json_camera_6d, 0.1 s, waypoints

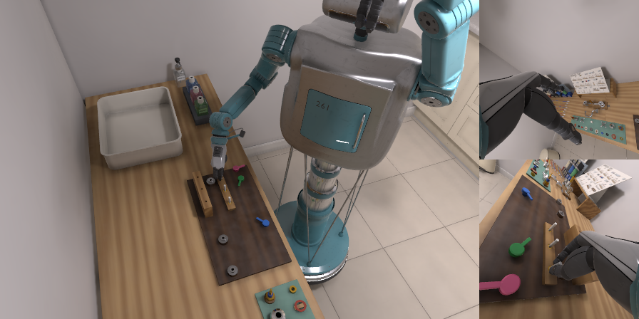R -76 66 1399, -1 70 71, -18 70 -69, 0, tips 15 37 125, 16 57 126, 6 43 74. L 215 -239 568, -9 78 63, 46 -52 71, 96, tips 15 12 123, 21 -106 124, 4 -106 125. Base. Camera 1133, 0 -66 -75
{"right": {"position": [-0.076, 0.066, 1.399], "rotation": [0.983, 0.132, -0.124, -0.181, 0.697, -0.694], "gripper": 0.000, "thumb": [0.015, 0.037, 0.125], "index": [0.016, 0.057, 0.126], "middle": [0.006, 0.043, 0.074]}, "left": {"position": [0.215, -0.239, 0.568], "rotation": [-0.882, -0.352, 0.314, 0.464, -0.524, 0.714], "gripper": 0.096, "thumb": [0.015, 0.012, 0.123], "index": [0.021, -0.106, 0.124], "middle": [0.004, -0.106, 0.125]}, "base": [0.000, 0.000, 0.000]}

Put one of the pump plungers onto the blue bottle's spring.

{"right": {"position": [-0.076, 0.065, 1.398], "rotation": [0.983, 0.138, -0.118, -0.181, 0.696, -0.695], "gripper": 0.000, "thumb": [0.015, 0.041, 0.125], "index": [0.017, 0.054, 0.126], "middle": [0.006, 0.043, 0.074]}, "left": {"position": [0.215, -0.239, 0.568], "rotation": [-0.881, -0.350, 0.319, 0.466, -0.531, 0.707], "gripper": 0.096, "thumb": [0.015, 0.012, 0.123], "index": [0.021, -0.106, 0.124], "middle": [0.004, -0.106, 0.125]}, "base": [0.001, 0.000, 0.000]}
